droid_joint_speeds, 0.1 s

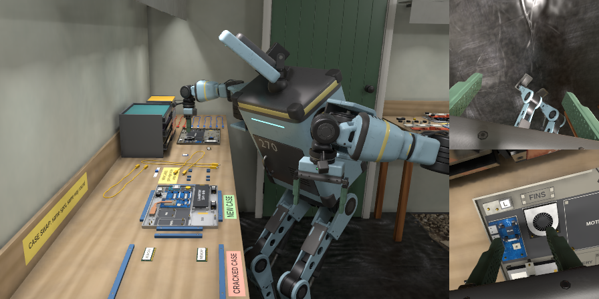R joints 114 127 -95 61 98 -84 -30, -6 -827 72, 0 1 -100, -59 -81 -1, 58. L joints 137 90 -92 135 -80 100 -106, 334 389 153, 0 0 -100, 47 -88 0, 110. Torso joints 364. Base. Camera 1128 1029 591, -57 -77 -28, -80 59 1

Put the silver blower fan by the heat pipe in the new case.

[0.21, -0.34, -0.26, -0.78, 0.04, 0.04, -0.45, 0.47, 0.00, 0.01, 0.00, 0.00, 0.00, 0.00, 0.00, 0.00, 0.000, 0.000, 0.000, 0.00]
